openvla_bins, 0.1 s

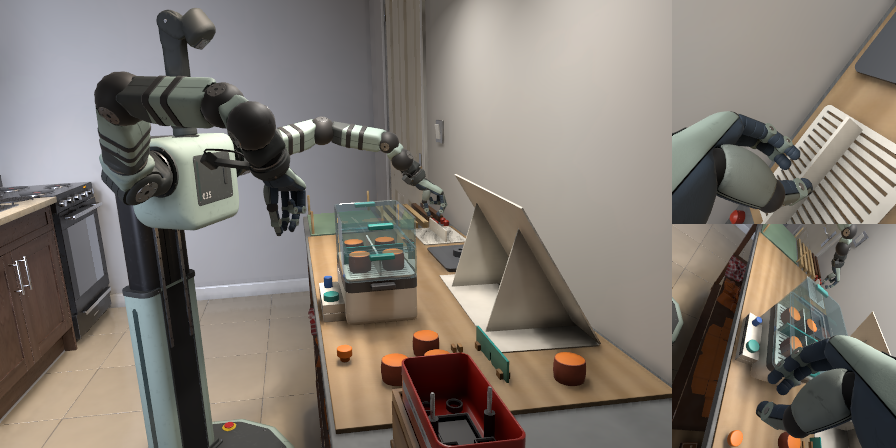R -90 5 873, 3 97 24, 41 -23 88, 17, tips 13 25 104, 20 54 105, 5 54 105, -8 33 55. L 319 -37 1658, 5 98 21, -100 5 2, 18, tips 13 -24 105, 20 -54 105, 6 -55 105, -8 -34 55. Base. Camera 462, -6 -97 -23

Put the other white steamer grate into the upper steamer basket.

128 128 128 128 128 128 53 128 128 128 128 128 128 128 128 128 128 128 128 134 129 135 128 122 127 58 128 128 128 128 128 128 128 128 128 128 128 128 128 128 128
